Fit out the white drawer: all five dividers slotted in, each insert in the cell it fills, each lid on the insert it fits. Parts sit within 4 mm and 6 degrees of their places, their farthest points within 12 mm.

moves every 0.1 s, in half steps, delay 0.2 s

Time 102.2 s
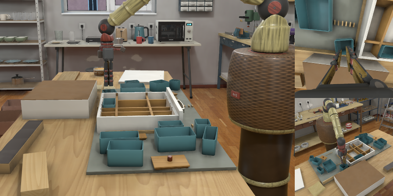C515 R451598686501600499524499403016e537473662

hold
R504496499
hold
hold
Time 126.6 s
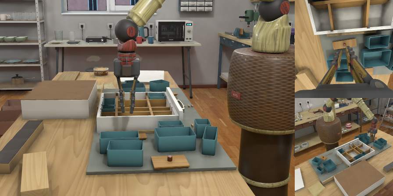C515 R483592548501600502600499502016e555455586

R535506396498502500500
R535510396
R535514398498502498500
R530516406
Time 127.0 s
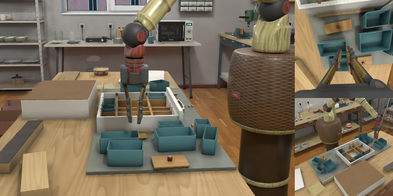C515 R490594525501600502600499500016e559461574

R526516421498502500500
R520514446
R513512468
R506506489
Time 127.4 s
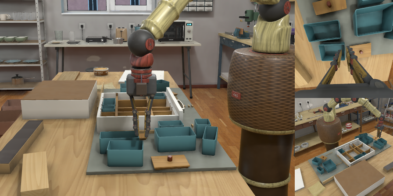C515 R495598508501600502600499499016e561469565

hold
hold
hold
hold
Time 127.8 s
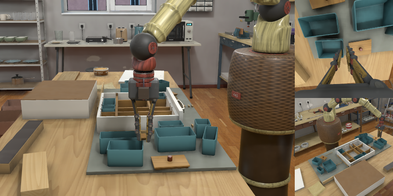C515 R496600506501600501600499499016e561470564

R501498504
hold
hold
hold
hold
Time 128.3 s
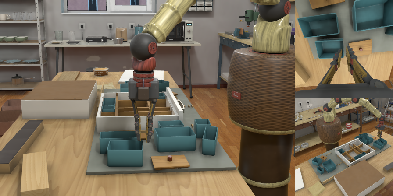C515 R496600506501600501600499499016e561470564

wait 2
R499504504502502500500
R499514504502504500500
R498526502
R500526502
R503524504
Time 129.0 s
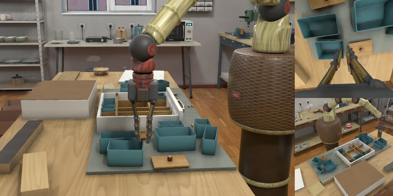C515 R495602506501600502600499497016e560474563

R503514504
hold
hold
R500496502500500500484
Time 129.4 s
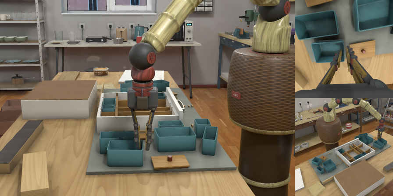C515 R495607506501600502600499497016e560476563

hold
hold
R503496504
hold
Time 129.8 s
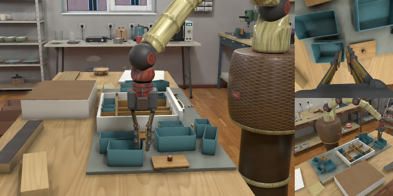C515 R495608506501600502600499497016e560477563

hold
hold
hold
hold
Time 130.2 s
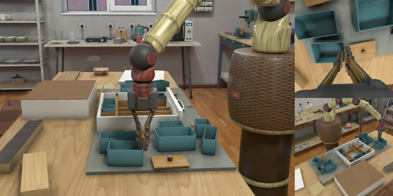C515 R495608506501600502600499497003e560477563

hold
hold
hold
R500478502
R501456504
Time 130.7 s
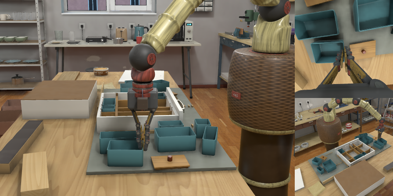C515 R495608506501600502600499497002e560477563

R500422502
R503402508500502500500
R505392521500508500500
R511404545500516500500
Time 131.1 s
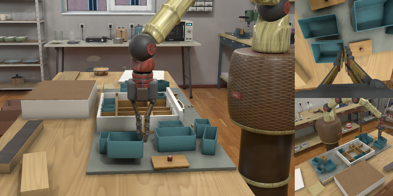C515 R495595507501600502600499497002e562467565

R513428573500526500500
R517454597500534500500
R518472606500540500500
R518480606502540500500
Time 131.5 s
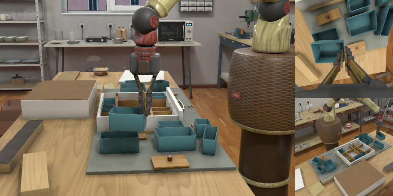C515 R498580520500600501598500480002e566450574

R518486604502540500500
R520490604502540500500
R520492604500540500500
R520494604502538500500
